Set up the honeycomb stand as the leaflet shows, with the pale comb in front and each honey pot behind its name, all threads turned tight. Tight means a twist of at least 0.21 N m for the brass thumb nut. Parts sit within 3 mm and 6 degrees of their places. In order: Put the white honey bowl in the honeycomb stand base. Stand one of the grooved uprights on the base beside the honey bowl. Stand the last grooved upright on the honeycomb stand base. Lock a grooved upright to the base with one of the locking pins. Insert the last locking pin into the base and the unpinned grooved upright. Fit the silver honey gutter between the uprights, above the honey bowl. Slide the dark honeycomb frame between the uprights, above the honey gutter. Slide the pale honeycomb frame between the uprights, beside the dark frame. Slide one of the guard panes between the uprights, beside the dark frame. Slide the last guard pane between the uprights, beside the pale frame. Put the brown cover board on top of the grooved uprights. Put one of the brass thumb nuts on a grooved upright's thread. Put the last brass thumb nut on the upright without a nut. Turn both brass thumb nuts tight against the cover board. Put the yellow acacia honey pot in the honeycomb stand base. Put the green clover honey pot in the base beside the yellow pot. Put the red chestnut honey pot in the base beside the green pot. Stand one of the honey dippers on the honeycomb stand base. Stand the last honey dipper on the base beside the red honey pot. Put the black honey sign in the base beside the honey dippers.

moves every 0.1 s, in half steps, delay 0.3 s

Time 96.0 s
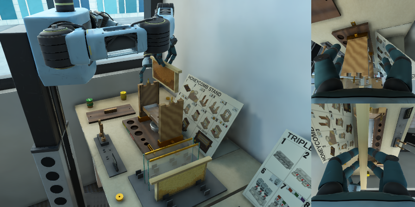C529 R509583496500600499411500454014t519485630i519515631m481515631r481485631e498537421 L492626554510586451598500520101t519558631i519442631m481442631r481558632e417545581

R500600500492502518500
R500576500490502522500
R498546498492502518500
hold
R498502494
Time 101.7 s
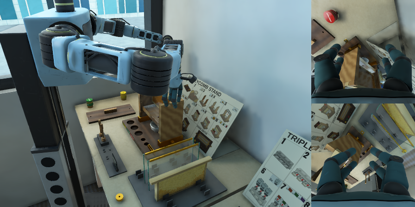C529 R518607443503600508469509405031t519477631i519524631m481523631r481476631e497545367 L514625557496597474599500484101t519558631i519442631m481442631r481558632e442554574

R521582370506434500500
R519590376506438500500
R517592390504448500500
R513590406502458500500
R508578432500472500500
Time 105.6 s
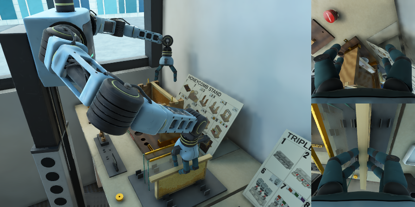C529 R525645397493599514545515412014t519485629i519515630m481515630r481485630e478554345 L514625557496597474599500484101t519558631i519442631m481442631r481558632e442554574

R478346514
R468344524
R458350540500502502500
R450358558500506502500
R447374580500522502500e524468514
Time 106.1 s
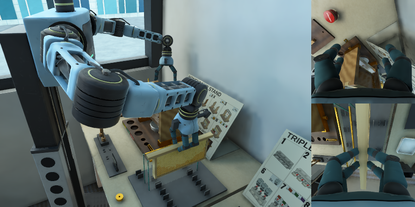C529 R522616400494599514545515412014t519485629i519515630m481515630r481485630e472545339 L514625557496597474599500484101t519558631i519442631m481442631r481558632e442554574

R447390602500538502500e544470530
R449412622500556502500e564472552
R455428636500570502500e580476569
R461444646502580502500e589474589
R469454652502586500500e593472613
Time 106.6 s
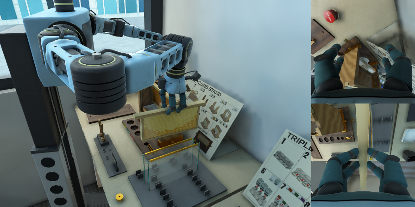C529 R511590417496599515527515405014t519485629i519515630m481515630r481485630e477538342 L514625557496597474599500484101t519558631i519442631m481442631r481558632e442554574

R475460656502590500500e589470633
R479464658502592500500e579468652
R481468658502590498500e563466664
R481470658502588498500e543460668
R479472656504582498500
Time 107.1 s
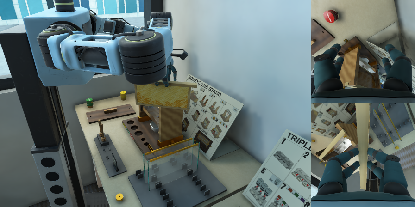C529 R506582446504599514472514405014t519485629i519515630m481515630r481485630e493534360 L514625557496597474599500484101t519558631i519442631m481442631r481558632e442554574

R477476648504574498500
R473488626504560498500
R473506596502544498500
R476540562502530498500 L498498496
R484572534502520498500
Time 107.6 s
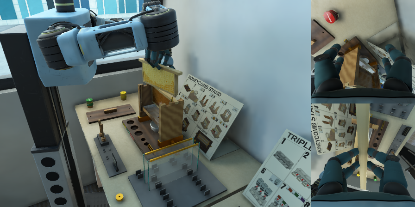C529 R502576480512599508422514439014t519485629i519515630m481515630r481485630e502526396 L514625558496597474599500484101t519558631i519442631m481442631r481558632e441554574

R490598512
R496610502504504498500
R496616496506500494500
R496614496508500488500
R494596496512500480500
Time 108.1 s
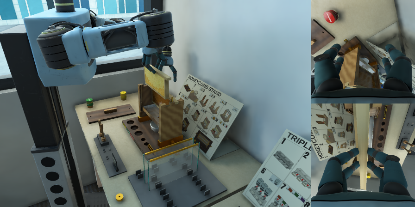C529 R499592492514599506412515455014t519485629i519515630m481515630r481485630e500531412 L514625557496597474599500484101t519558631i519442631m481442631r481558632e442554574

R494572496514498476500
R496540494
R496518494506498490500
hold
hold
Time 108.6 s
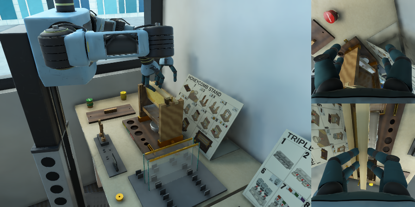C529 R498611492526596513415529457014t519485629i519515630m481515630r481485630e501539412 L514626557496597474599500484101t519558631i519442631m481442631r481558632e442554574

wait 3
R498494496
R498494494
hold
Rt500518492m500468481r500531481
hold
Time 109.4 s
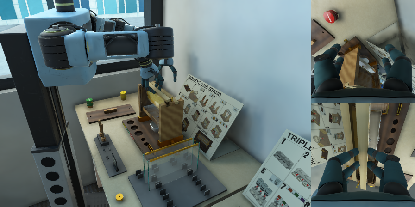C529 R499612492527595514415531457014t519485629i519515630m481515630r481485630e501539412 L514626557496597474599500484101t519558631i519442631m481442631r481558632e442554574

hold
R500502496
R500506494500500502500
R500510494
R498508494
R496504496
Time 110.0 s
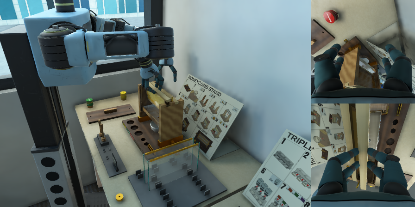C529 R499613491527595514415530457014t519485629i519515630m481515630r481485630e501539412 L514626557496597474599500484101t519558631i519442631m481442631r481558632e442554574

R494500496
R492498496
R492498494
R496500496498500506500
R498502496494500512500
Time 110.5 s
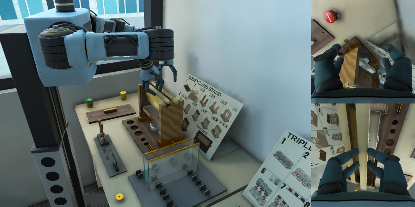C529 R499614491526595514415530457014t519485629i519515630m481515630r481485630e501540412 L514626557496597474599500484101t519558631i519442631m481442631r481558632e442554574

R500504498492500516500
R500504500492500516500
R500506500494500514500
R502506500494500512500
R502506498
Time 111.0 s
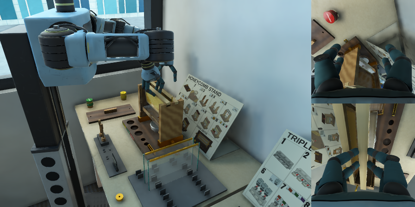C529 R499616491518598510413521456014t519485629i519515630m481515630r481485630e501542412 L514626557496597474599500484101t519558631i519442631m481442631r481558632e442554574

hold
hold
hold
R500500498500500500500t500509496i500483492m500483492r500517492 L498476502t500508500i500492500m500492500r500508500
Rt500501500i500501500m500500499r500501500 L498452504
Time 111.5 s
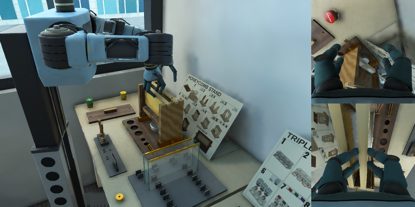C529 R499617491513599507412515455014t519485629i519515630m481515630r481485630e501543413 L514626557496597474599500484101t519558631i519442631m481442631r481558632e442554574

Rt500498500i500502500m500502500r500498500 L500422504
R498498498t500498500i500502500m500502500r500498500 L498406498
R496480496 L498410494
R492462490500498500500t500499500 L496428492
R492456468500492500500 L496456492
R494462440500482500500t500499500i500501500m500501500r500498500
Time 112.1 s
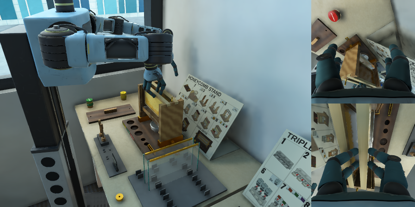C529 R499617491513599507412514455019t519483630i519518630m481518630r481483630e500543413 L514615558496597474599499484112t519566631i519434631m481434631r481566632e440551576

R499472400500464500500t500498501i500502501m500502501r500497501
R505480370498446502500r500498501
R513488350496430504500t500503500i500494499m500493499r500507499
R519496344494420504500t500502501i500498501m500498501r500502501e481482344
R527510344492412504500t500506498i500490497m500490497r500510497e467488350 L498498498
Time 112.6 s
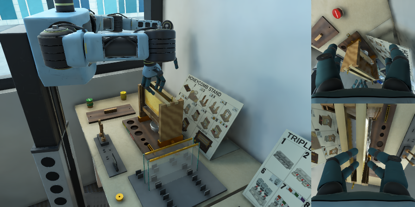C529 R498610483513599508417515447021t519481630i519519630m481519630r481481630e502539404 L514606558496597474599500484112t519566631i519434631m481434631r481566632e439548576

R535522350490406504500t500499501i500501501m500501501r500499501e457496364
R541538354488404504500t500499501r500497501e453506388 Le506500498
R549550360486404504500e455510408
R551564364486408502500e458514424
R551572370488414500500r500499500e464516442
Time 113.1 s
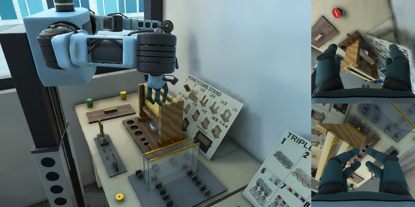C529 R504611448504599510466511406014t519484630i519514630m481514630r481486630e496536366 L514606557496597474599500484112t519566631i519434631m481434631r481566632e440548576

R547572378490426498500m500501500
R539566390492438498500
R529554410494456496500
R520540436496470496500
R508522464
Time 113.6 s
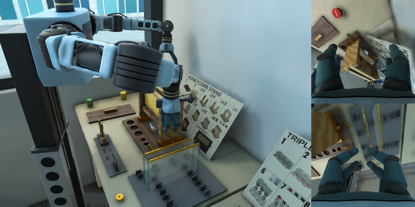C529 R514623422499600503525504403018t519483631i519517631m481517631r481483631e489539354 L514605557496597474599500484112t519566631i519434631m481434631r481566632e440548576

R502510484
hold
R498500498498500500500
hold
hold
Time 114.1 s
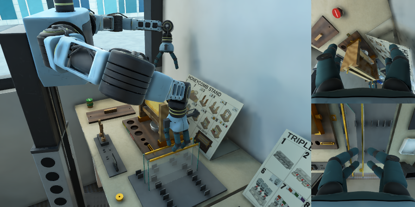C529 R519632409500600501545500411018t519483631i519517631m481517631r481483631e485541349 L514605557496597474599500484112t519566631i519434631m481434631r481566632e440548576

R496514502
R496532502
R496544502
R496542500t500506500i500495500m500495500r500505500
R496530500
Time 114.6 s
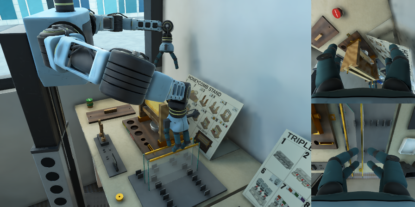C529 R519632409500600500545500411018t519483631i519517631m481517631r481483631e485541350 L514605557496597474599500484112t519566631i519434631m481434631r481566632e440548576

R496518498t500506500i500495500m500495500r500505500
Rt500506500i500495500m500495500r500505500
Rt500506500i500495500m500495500r500505500
Rt500506500i500495500m500495500r500505500
Rt500501500i500499500m500494500r500505500
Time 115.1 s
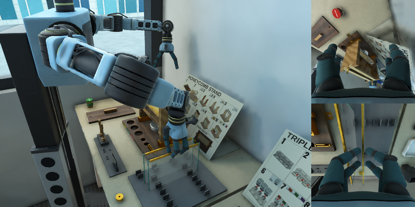C529 R518640409500600500545500411008t519488631i519513631m481513631r481487631e487545352 L514605557496597474599500484112t519566631i519434631m481434631r481566632e440548576

Rt500503499i500498499m500497499r500501500
Rt500511494i500484492m500485492r500513493
Rt500520489i500472484m500473483r500526484
Rt500524485i500466477m500466476r500532477
R498498500
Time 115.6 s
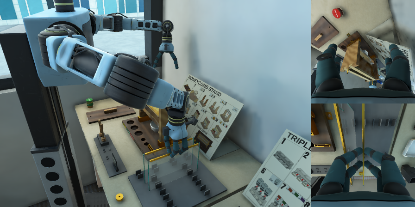C529 R518640409500600500545500411001t519493632i519510631m481509632r481492631e487545352 L514605557496597474599500484112t519566631i519434631m481434631r481566632e440548576

Rm500468477
hold
R498498500
R498498502
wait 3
R498478500
R498456500
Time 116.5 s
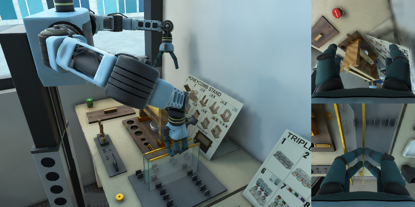C529 R518640410500600500545500411000t519494631i519508631m481507631r481494630e487545352 L514605557496597474599500484112t519566631i519434631m481434631r481566632e440548576

R500430498
R504410500
R514386502e490456488 Le506502498
R528368512e498452498
R540362530e514450518
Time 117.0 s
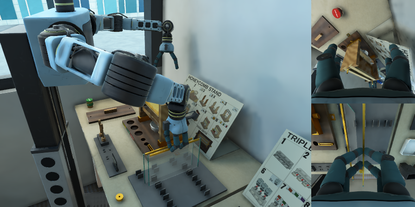C529 R518633410500600500545500411000t519495631i519508631m481507631r481494630e486543351 L514605557496597474599500484112t519566631i519434631m481434631r481566632e440548576

R548364552e530450540
R548374576e544452562
R543382596500494500500e551452580
R531390612500476500500
R519398620500456498500
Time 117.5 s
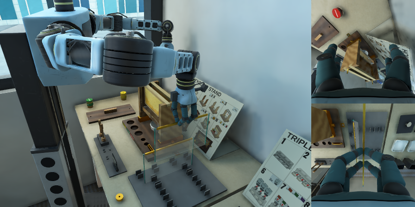C529 R527603417500600500545500411000t519495631i519508631m481507631r481494630e488531353 L514605557496597474599500484112t519566631i519434631m481434631r481566632e440548576

R509406626502436498500
R501412632502422498500
R491420636504410498500
R483428638504402498500
R473436640504398498500
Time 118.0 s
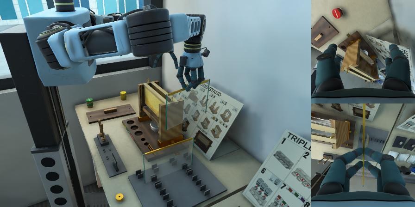C529 R532583440500600500568500426000t519495631i519508631m481507631r481494630e496523370 L514605557496597474599500484112t519566631i519434631m481434631r481566632e440548576

R467444642506398498500
R457454642506400498500e493488630
R449464640506408500500
R447480628504422500500
R449496612504436500500
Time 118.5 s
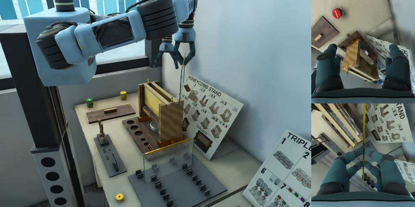C529 R527567474499600503600501498000t519495631i519508631m481507631r481494630e500519401 L514606557496597474599500484112t519566631i519434631m481434631r481566632e439548576

R457522582504454498500
R468544554504470498500
R482556526504484498500
R492554506
R496536498
